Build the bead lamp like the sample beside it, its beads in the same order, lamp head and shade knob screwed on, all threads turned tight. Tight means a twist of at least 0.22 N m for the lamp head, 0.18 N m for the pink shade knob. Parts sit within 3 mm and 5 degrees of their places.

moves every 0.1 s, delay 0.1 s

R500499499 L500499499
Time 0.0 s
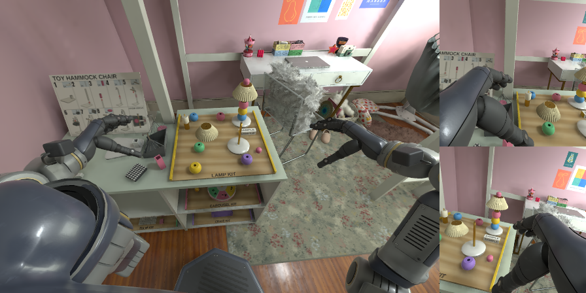C548 R571583325450579534503462593096t515488623i521606624m504606625r487607622l472604602e591621247 L438578328555564554539537416096t515512623i521394624m504394625r487393622l472396602e435630265

R500497499 L500497499e500497500
R500490499e500491500 L500491499e501491500
R500482499e500483500 L499482499e500483500
R500476499e501478501 L500476498e497478502
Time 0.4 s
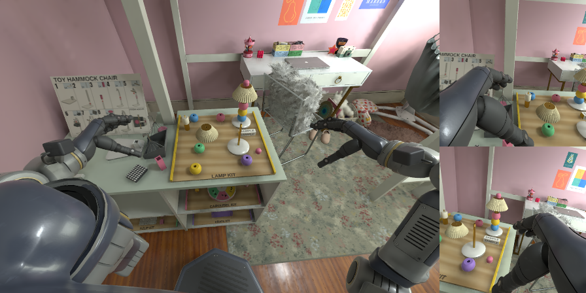C548 R571582325449579534503462593096t515488623i521606624m504606625r487607622l472604602e591621248 L438578328555564554539537416096t515512623i521394624m504394625r487393622l472396602e435631265

R500474499e503476503 L500474498e493476503
R499476499e502478502 L500476499e494478502
R499479499e500480500 L499479499e499480501
R500482499e498482498 L499482499e505482498
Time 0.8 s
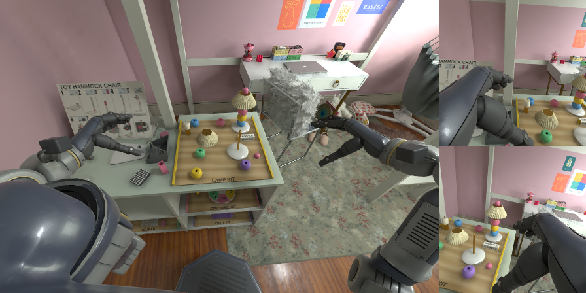C548 R571581325450579534503462593096t515488623i521606624m504606625r487607622l472604602e592621249 L438576328555564553539537416096t515512623i521394624m504394625r487393622l472396602e432631266

R500489498e495487496 L500489499e512486495
L500496499
hold
R500499500
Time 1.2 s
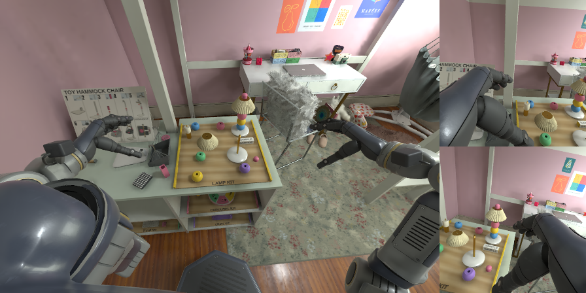C548 R571583325450579534503462593096t515488623i521606624m504606625r487607622l472604602e591621247 L438578328555564554539537416096t515512623i521394624m504394625r487393622l472396602e435630265

hold
hold
B502499503
B508495514
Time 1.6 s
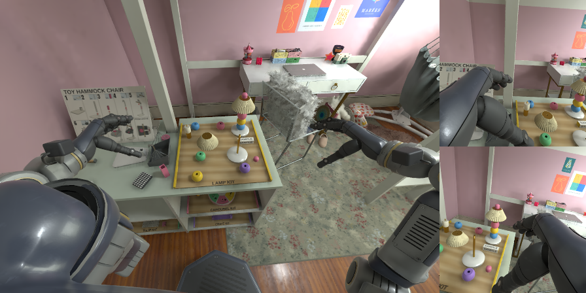C548 R571583325450579534503462593096t515488623i521606624m504606625r487607622l472604602e591621247 L438578328555564554539537416096t515512623i521394624m504394625r487393622l472396602e435630265

B517490530
B527485545
B534481556
B538478563
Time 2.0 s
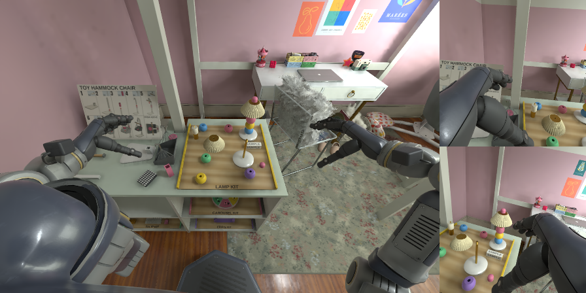C548 R572582325450579534503462592096t515488623i521606624m504606625r487607622l472604602e590621245 L438578328555564554539537416096t515512623i521394624m504394625r487393622l472396602e435631266

B539478567
B540480568
B537482561
B530484548
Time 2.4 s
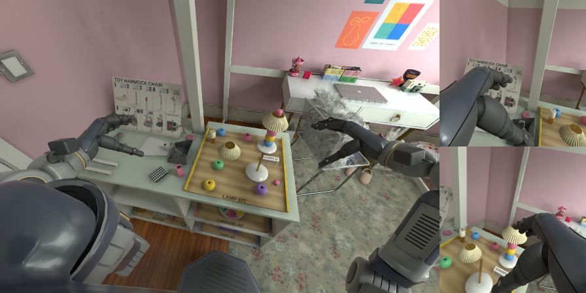C548 R574582327450580534502462592096t515488623i521606624m504606625r487607622l472604602e596621247 L441578329555563554539537416096t515512623i521394624m504394625r487393622l472396602e440631269

B521487535
B510493520
hold
hold
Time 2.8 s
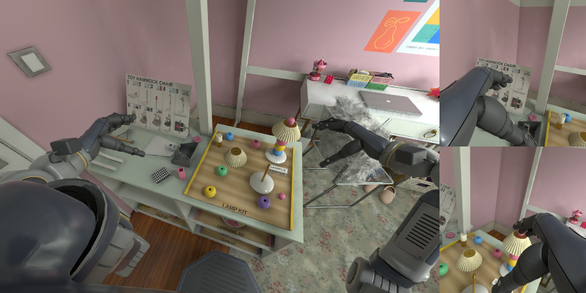C548 R574583326449579534503462593096t515488623i521606624m504606625r487607622l472604602e594621248 L441578328555564554539537416096t515512623i521394624m504394625r487393622l472396602e438631266

hold
hold
hold
hold
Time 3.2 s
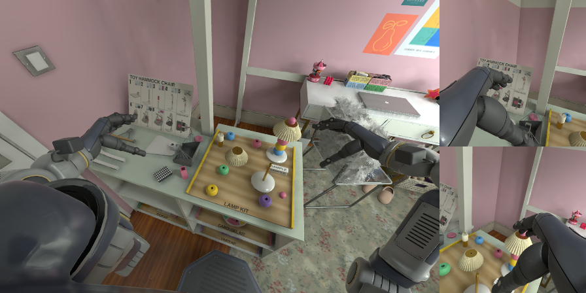C548 R575583327450579534503462592096t515488623i521606624m504606625r487607622l472604602e595621249 L442578329555564554539537416096t515512623i521394624m504394625r487393622l472396602e439631268

hold
hold
hold
hold
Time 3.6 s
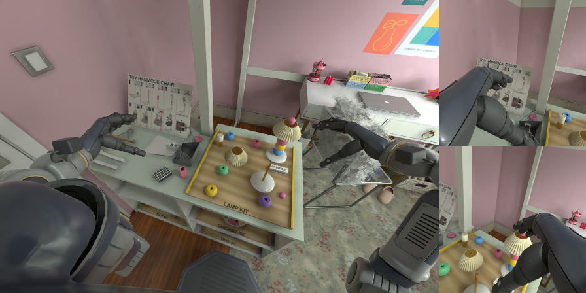C548 R575582326450579534503462592096t515488623i521606624m504606625r487607622l472604602e595621249 L442578329555564554539537416096t515512623i521394624m504394625r487393622l472396602e439631268

L503501502
Li501500500r500507501l500501500
Li502500500m501500500r500533498l502518507
Lm502500500r502562474l505549500
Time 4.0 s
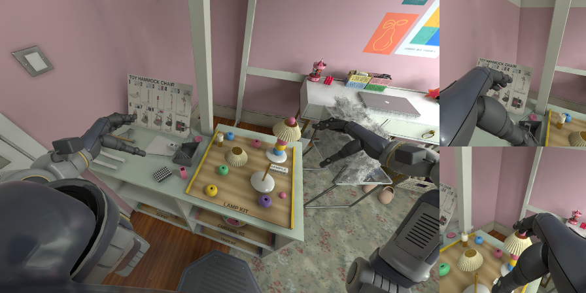C548 R575583326450579534503462592096t515488623i521606624m504606625r487607622l472604602e595621249 L442578329555564554539537416096t515512623i522395624m504394625r487397622l472397603e439631267

Li502500500r502556453l507563475
Lr503532451l505546453
Ll503518460
Lr500501490l500501479
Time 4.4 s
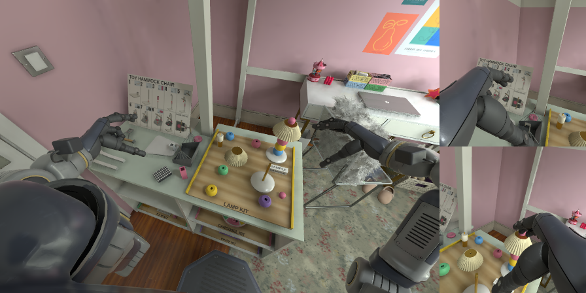C548 R575583326450579534503462592096t515488623i521606624m504606625r487607622l472604602e595621249 L442578329555564554539537416096t515512623i524395624m506394625r490460575l478463572e439631267

Ll501500496
L506504505t500493501i500510501m500507500r500500496l501499496
L513511514497501501500t500488501i500515501m500512500
L521518523495502502500t500488501i500514500m500512500l500499498
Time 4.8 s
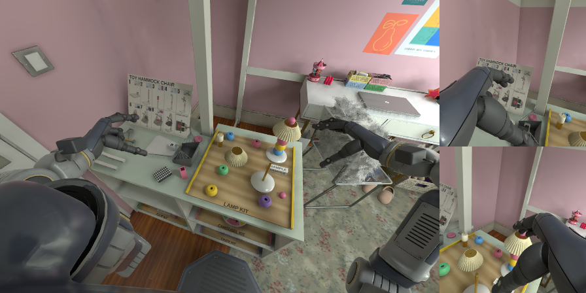C548 R575583326450579534503462592096t515488623i521606624m504606625r487607622l472604602e595621249 L443579330555564553539537416094t515509624i524401625m506397625r490460568l479462561e440631267

L528524531494502503500t500487500i500510500m500512500
R502502501 L531528535493502503500t500494500i500505500m500505500
L532529535493503503500t500494500m500505500
L532529535493502503500t500497500i500502500m500501500
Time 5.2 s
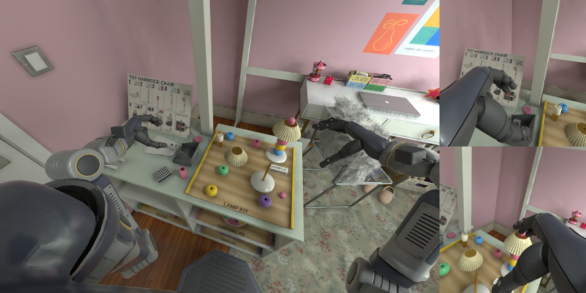C548 R575583326450579534503462592096t515488623i521606624m504606625r487607622l472604602e595621249 L454590343554571545534530411068t515495624i524413625m506410625r490460566l479461560e446633267

L532529536493502503500t500489500i500505500m500505500r500499498l500500499
L533529536493502503500t500498500i500501500m500501500r500499500l501500500
L532529536493502502500t500501500i500499500m500502500
L532528535493502502500r500500501
